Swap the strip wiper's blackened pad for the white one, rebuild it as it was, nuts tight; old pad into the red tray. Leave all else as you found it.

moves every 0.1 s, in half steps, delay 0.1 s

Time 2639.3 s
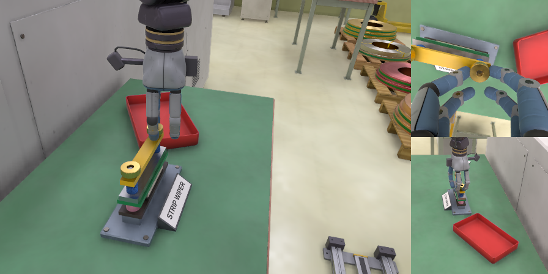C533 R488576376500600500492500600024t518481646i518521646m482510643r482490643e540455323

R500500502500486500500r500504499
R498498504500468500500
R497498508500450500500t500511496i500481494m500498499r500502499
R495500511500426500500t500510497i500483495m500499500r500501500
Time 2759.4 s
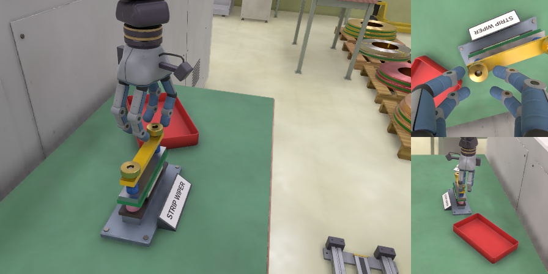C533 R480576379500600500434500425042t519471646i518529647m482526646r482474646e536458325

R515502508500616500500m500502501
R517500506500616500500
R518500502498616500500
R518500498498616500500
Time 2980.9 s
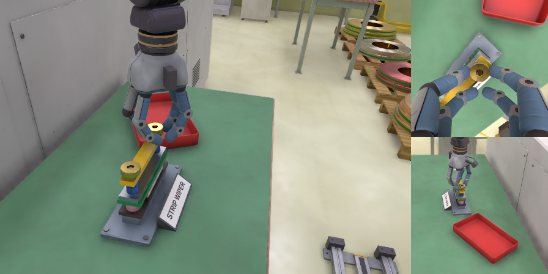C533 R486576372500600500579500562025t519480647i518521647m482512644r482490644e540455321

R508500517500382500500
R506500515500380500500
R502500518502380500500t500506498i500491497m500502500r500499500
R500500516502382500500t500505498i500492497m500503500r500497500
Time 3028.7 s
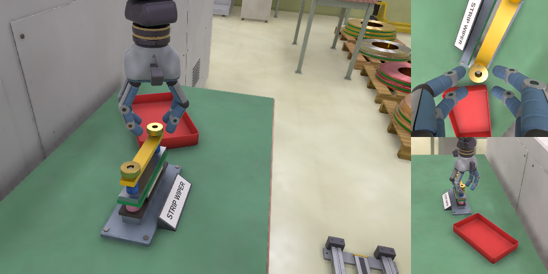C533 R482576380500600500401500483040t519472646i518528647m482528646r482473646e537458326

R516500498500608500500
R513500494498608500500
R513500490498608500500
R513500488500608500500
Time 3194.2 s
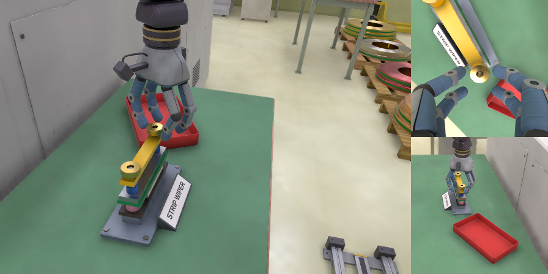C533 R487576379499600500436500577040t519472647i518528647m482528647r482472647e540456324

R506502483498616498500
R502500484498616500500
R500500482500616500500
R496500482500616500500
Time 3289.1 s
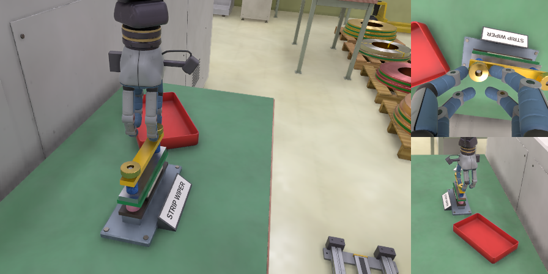C533 R479576377500600500483500401036t519473647i518525647m482520645r482482644e535458324

R508500515500610498500t500500499m500506502
R512500513498610498500m500503501r500496501
R513500511498608500500
R515500506500608500500m500501500
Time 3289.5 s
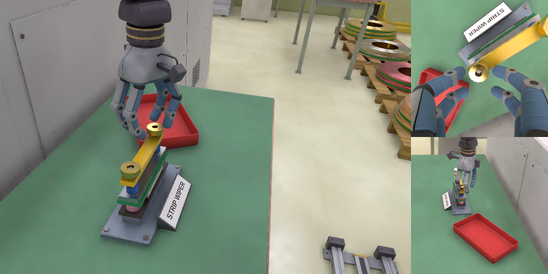C533 R481576379500600500419500441040t519472646i518528647m482527647r482473646e536458326

R515502504500608500500
R516500502500610500500
R516500500498610500500
R516500496498610500500
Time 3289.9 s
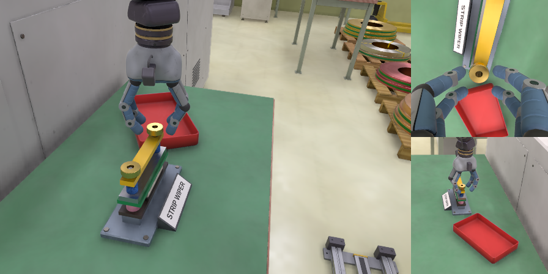C533 R484576380500600500401500513040t519472646i518528647m482528647r482473646e538457325

R515500492498608500500
R513500488500608500500
R511500489500602498500
R505500491500568498500
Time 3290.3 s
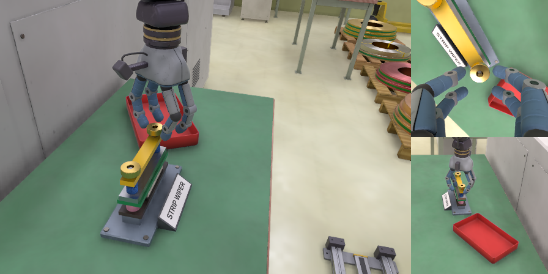C533 R487576379500600500437499578040t519472646i518528647m482528647r482473646e539456324

hold
R500500500
hold
Rt500501500i500498500m500498500r500502500
Rt500505500i500494500m500495500r500505500
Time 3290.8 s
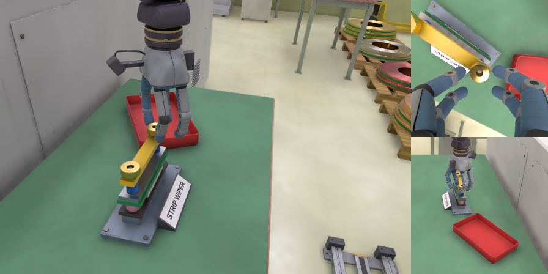C533 R487576378500600500455500589040t519472646i518528647m482528647r482473646e540456324

Rt500508500
Rt500504500i500494500m500495500r500505500
Rt500504500i500494500m500495500r500505500
Rt500504500m500495500r500505500
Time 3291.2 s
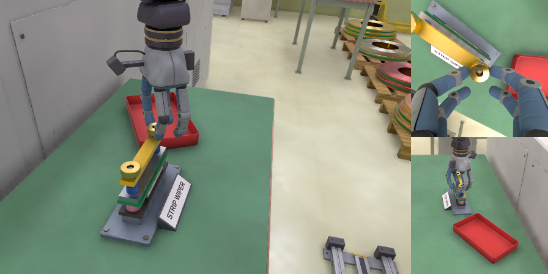C533 R487576378500600500454500589028t519478646i518522647m482522647r482478646e540456324

Rt500504499i500494498m500494498r500505499
Rt500508497i500487495m500490496r500510496
Rt500511496i500482493m500486494r500513494
R500500500500490500500i500483493
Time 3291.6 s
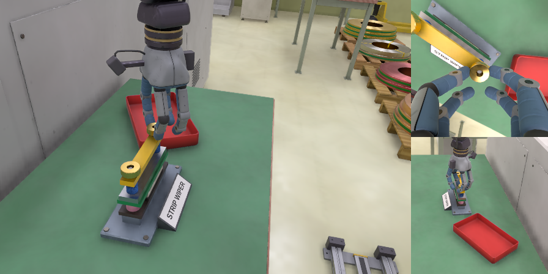C533 R487576378500600500454500589025t519480646i518521647m482512643r482488643e540456324

R498500502500478500500t500512496i500482493m500492497r500508497
R496500504500458502500
R493500507500440502500i500482494m500498500r500503500
R491500509500416500500
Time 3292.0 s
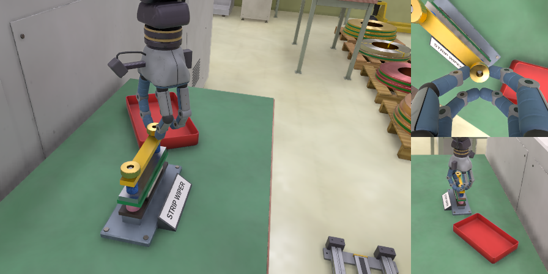C533 R487576379500600500437500578024t519481646i518520646m482507641r482493641e539456324

R487500510502398500500
R487498508502390500500t499510497i500484495m500498500r500501500
R485498506502388500500t499509497i500486495m500499500r500499500
R485500506502386500500i500488496m500501500r500498500
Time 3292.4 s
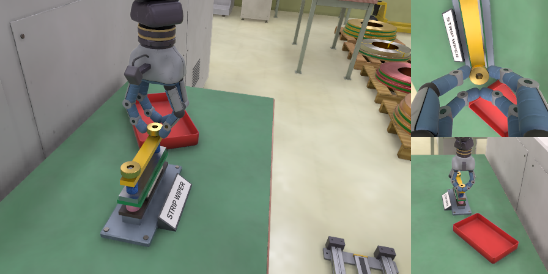C533 R484576379500600500401500510023t520481646i518519646m482507643r482493642e537458325

R484500502500386500500t499507498i501490497m500503501r500497501
R484498498500386502500t498507498i501491497m500504501r500496501
R483500494502388502500i501490497r500497501
R485498492502388502500i501490497r500499501
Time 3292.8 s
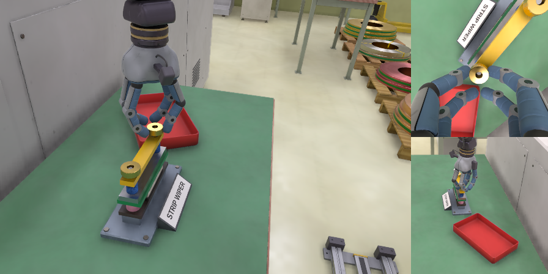C533 R481576379500600500423500437024t519480647i518520646m482510643r482489643e536458325

R488500487502386500500t499509497i501489497m500499500r500501500
R492500485502386500500t499511496i501487496m500497499r500503499
R494500483502388500500i501487496r500503499
R498500482500388500500t500510496i501488496
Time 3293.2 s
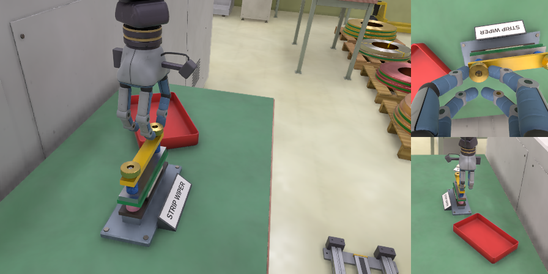C533 R479576377500600500481500402024t519479647i518520647m482509643r482491643e535458324

R498498484500390502500t499509497i501489497m500501500r500499500
R500500486500408500500i501490497m500502501r500498501
R505500489500430500500t499509497i501490497
R503500494500460500500i501489496
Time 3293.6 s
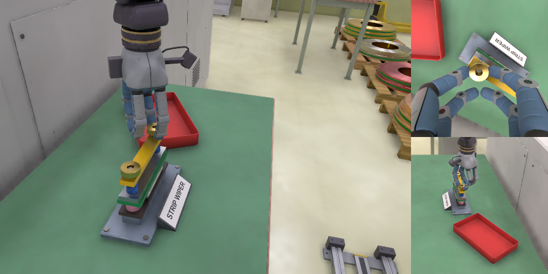C533 R479576373500600500552500415024t518479647i518520647m482509643r482490643e536457322

Ri501489496
Ri501490497
Ri501491497
Rt500507498i501493498
R500500500500506500500t500502499i500497499
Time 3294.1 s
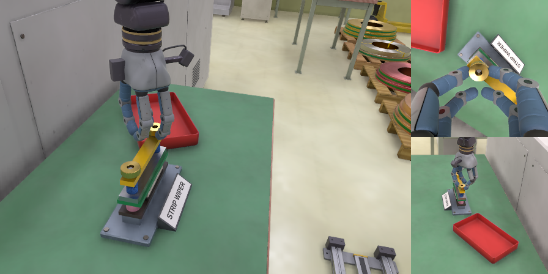C533 R480576373500600500558500418024t519479647i518520647m482510644r482490644e536457322

R498500502500514500500t500499500i500501500
R498500504500528500500m500501500r500499500
R497500506500544500500t500499500i500501500m500502500r500498500
R497500510500572500500i500501500
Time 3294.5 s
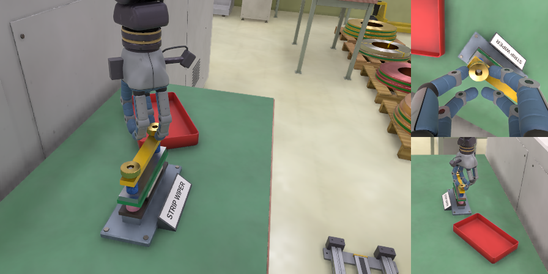C533 R479576374500600500542500409028t519477647i518521647m482510644r482489644e536457323

R498500514498598500500t500497500i500503500m500504500r500496500
R500500518498614500500t500493500i500506500m500511502r500489502
R502500518498616500500m500514502r500487502
R506500515500616498500t500497499m500512502r500488502
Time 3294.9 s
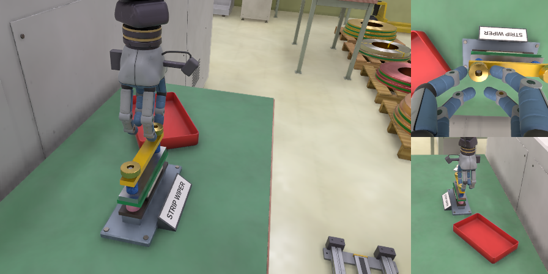C533 R479576377500600500479500402036t519473647i518525647m482517644r482483644e535458324

R510500515500616498500m500508502r500492502
R512502513500616500500t500501500r500495501
R515500510498616500500m500503501
R517500506498616500500
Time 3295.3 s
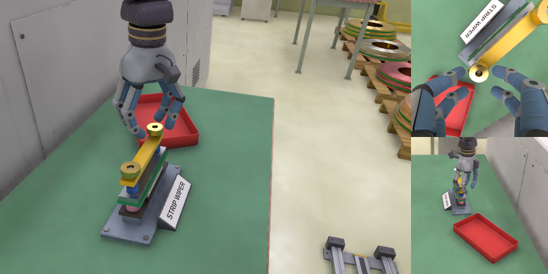C533 R481576380500600500415500448040t519471646i518528647m482527647r482473646e536458325

R517500504500616500500
R516500500500616500500
R518500496498616500500
R517500492498616500500
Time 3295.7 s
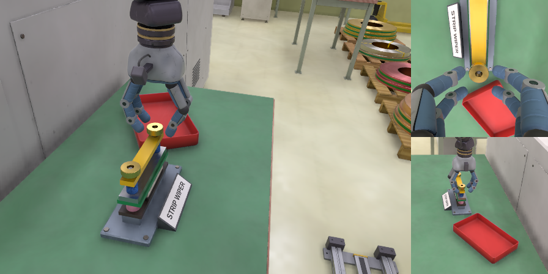C533 R485576380500600500407500536040t519472647i518528647m482528647r482472646e538457325

R515500490500616500500
R511500487500616500500
R508500485498616500500
R506502483498616500500
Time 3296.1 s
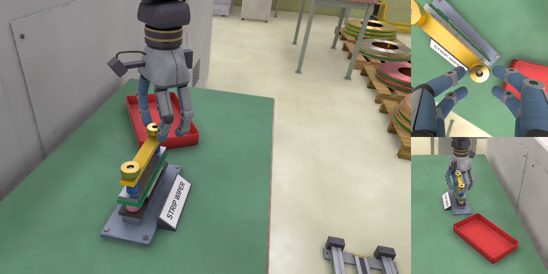C533 R487576378500600500453499588040t519472647i518528647m482528647r482472646e540456324

R502500484498616498500
R498500482498616498500
R496500482500616500500
R492500485500616500500
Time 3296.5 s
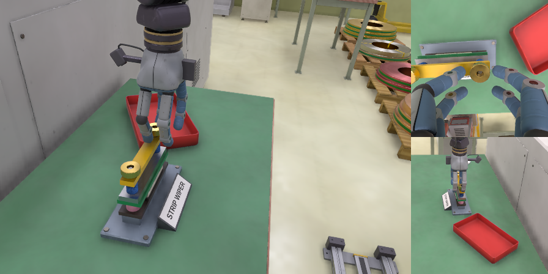C533 R487576374500600500541500591040t519472647i518528647m482528647r482472646e540455322

R488500487498616500500
R485502490498616500500
R485500492500616500500
R483500496500616500500
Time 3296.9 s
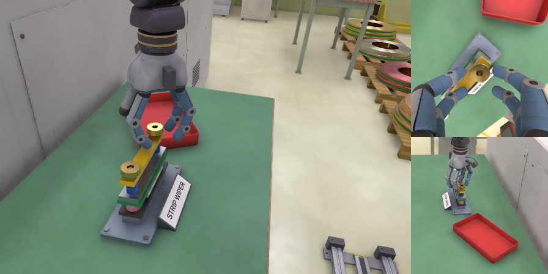C533 R485576372500600500594500533040t519472647i518528647m482528647r482472646e539455321

R484500498498616500500
R482500502498616500500
R484500504498608498500
R490500503500570498500
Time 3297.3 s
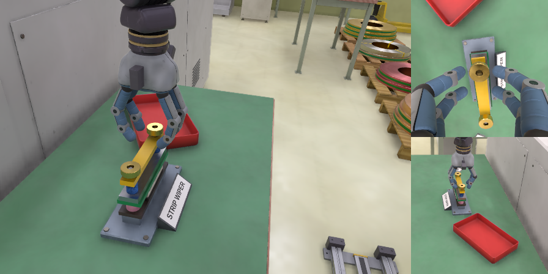C533 R481576372500600500590500456040t519472647i518528647m482528647r482472646e537456321

R496500500500530500500
R500500500
hold
hold
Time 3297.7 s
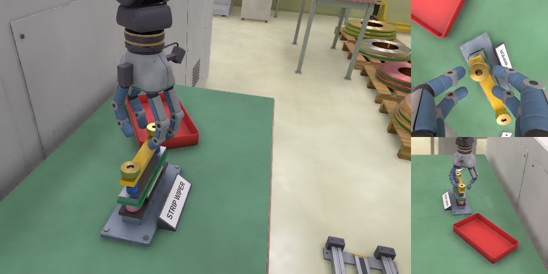C533 R481576372500600500583500444040t519472647i518528647m482528647r482472646e537456322

R500500500
Rt500504500i500496500m500496500r500503500
Rt500505500i500494500m500495500r500507500
Rt500505500m500495500r500505500
Rt500505500i500494500m500495500r500505500
Rt500505500i500495500m500495500r500505500
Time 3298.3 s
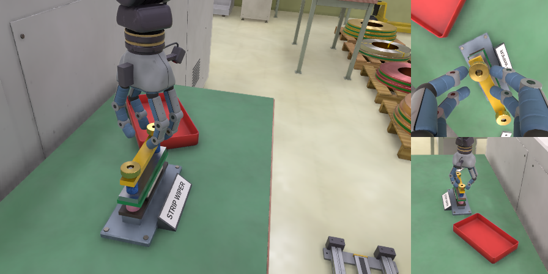C533 R481576372500600500583500444030t519477647i518523647m482523647r482477646e537456322

Rt500502499i500496499m500497499r500503499
Rt500506497i500490496m500492497r500508497
Rt500510496i500484494m500487495r500513495
R500500500500494500500t500511496i500483493m500486495r500513495
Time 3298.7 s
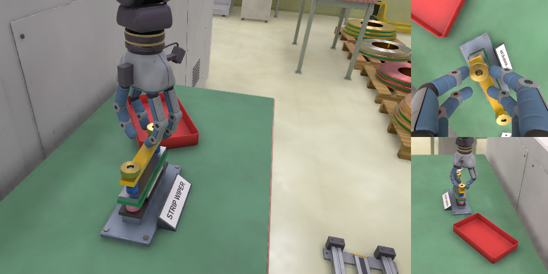C533 R481576372500600500583500444026t519479646i518520647m482517645r482483645e537456322

R502500500500484500500t500512497i500483494r500510497
R504500498500468500500i500482494
R508498497500450500500
R512498497502426500500
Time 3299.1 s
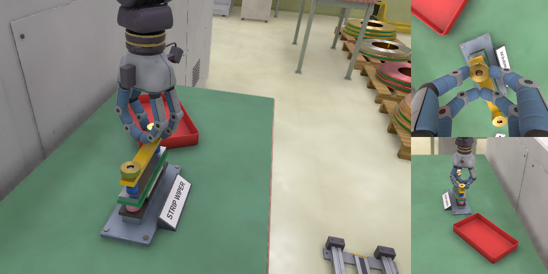C533 R481577372500600500591500458024t519480646i518520646m482507642r482493642e537456321

R514500498502404500500t499510496i500484494m500499500r500501500
R516500500502388500500t499510497i500485495m500500501r500499501
R517500504500382500500t499509497i500486496m500502501r500498501
R515498506500380500500t499507498i500487496r500497501
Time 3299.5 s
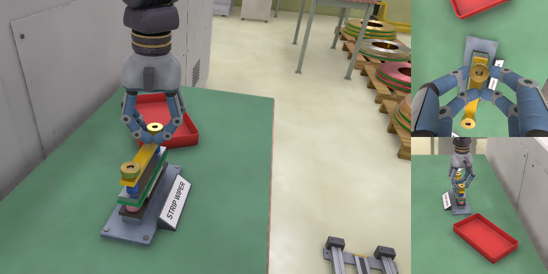C533 R484576371500600500599500514024t519480646i518520647m482507642r482493642e539455321

R513500511500380500500i500488496m500502501
R512500513500380502500t500506498i500489496m500503501r500497501
R508500517500382502500t500505498m500503501r500497501
R506500517502382500500i500489497m500503501
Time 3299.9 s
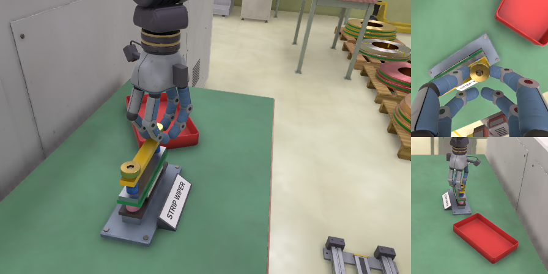C533 R487576373500600500557500583025t519480647i518521647m482509643r482490643e540455322

R502500518502380500500i500488496m500501500r500499500
R498500516502380500500t499509497i500485495m500497499r500503499
R496500517500382500500m500496499r500504499
R492500515500382500500i501484494m500495498r500505498
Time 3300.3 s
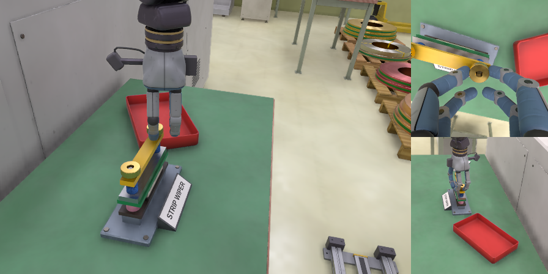C533 R487576377500600500468500595024t519480646i518520647m482510643r482490643e539456324

R491500513500380500500t499510496i501483494m500496498r500504498
R487500512502380500500i501484494m500498499r500502499
R485500506502380500500t500509497i501485495m500501500r500499500
R485498506502380500500i501486495
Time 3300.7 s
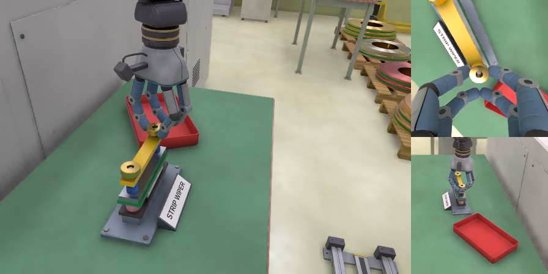C533 R485576380500600500408500540024t519480646i518520647m482507642r482493642e538457325

R482500500500380500500i501485495m500500501r500500501
R482500498500382502500t499510497m500499500r500501500
R482500498500382502500i501485495
R485498492502380500500t499509497i501487496m500501500r500499500
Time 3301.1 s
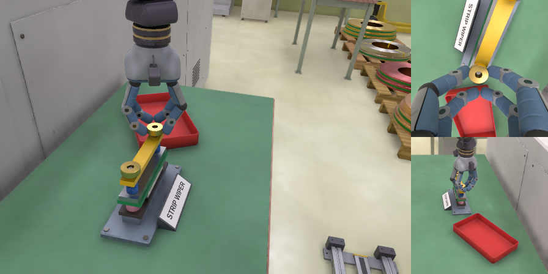C533 R482576379500600500408500460023t520480646i518519646m482508643r482492643e536458326

R485498490502380500500i501488496
R490500485502380500500t499508497i501488496m500502500
R490500485500382502500i501490497m500502501r500498501
R496500482500382502500i501489497
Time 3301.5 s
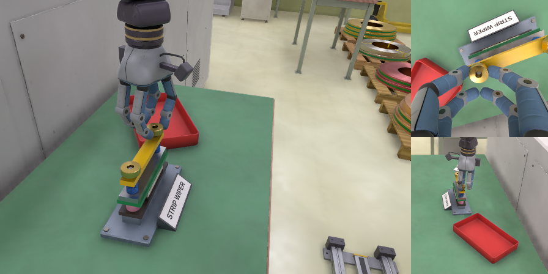C533 R479576378500600500458500409024t519479647i518519647m482509643r482491643e535458325

R502500482500382500500t499509497i501487496m500499500r500501500
R502500484502392500500t499511496i501485494m500497498r500503498
R503500488502414500500i502485494
R503500492500444502500i502485494m500498499r500502499
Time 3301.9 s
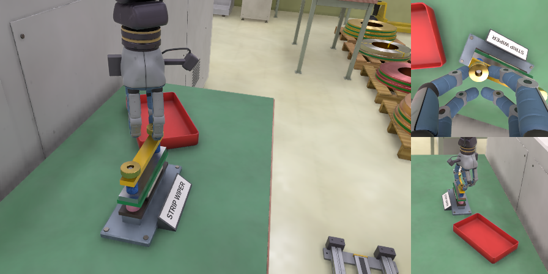C533 R479576374500600500543500410025t519479646i518520647m482508642r482492642e536457323

R502500496500474500500i502484494m500498500r500502500
R502498500t500512496i502483494m500497499
Ri502483494r500503499
Ri502484494r500502499
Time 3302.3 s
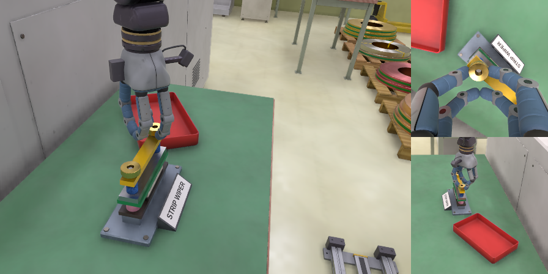C533 R480576373500600500558500418024t519479646i518519646m482507642r482493642e536457322

R500500500500502500500t500506498i501492497m500499499r500501499
R500500502500508500500t499500500i500499500m500501500r500499500
R498500502500520500500t500499500i500501500
R496500504500536500500
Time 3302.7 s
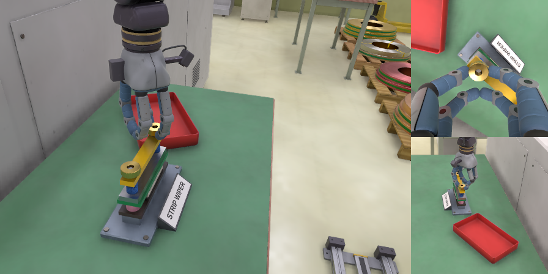C533 R480576373500600500554500416026t519478647i518520647m482508642r482493642e536457322

R497500508500558500500t500499500i500501500m500501501r500499501
R498500514498586500500m500502501r500498501
R500500516498606500500t500495500i500504500m500506501r500494501
R500500516498612500500t500493500i500507500m500515503r500485503
